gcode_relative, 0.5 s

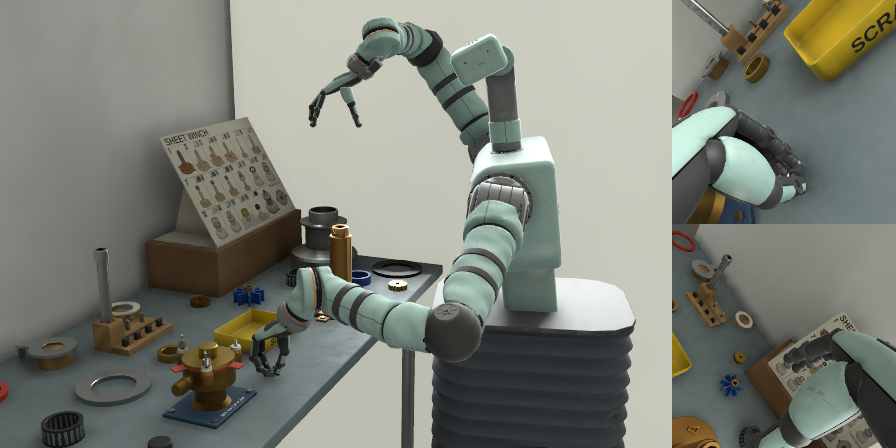R 404 1 442, 0 0 -100, 100 0 0, 81, tips 13 -10 103, 18 89 104, 3 90 105. L 462 343 20, 0 0 -100, -99 13 0, 6, tips 12 -30 104, 17 -49 105, 4 -48 105. Base. Camera 63 1647 667, 20 -95 -26, -98 -20 -1

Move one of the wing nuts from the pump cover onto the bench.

T2 G91 G1 X0.6 Y0.7 Z-3.1 A0.0 B0.0 C0.0 S0.0
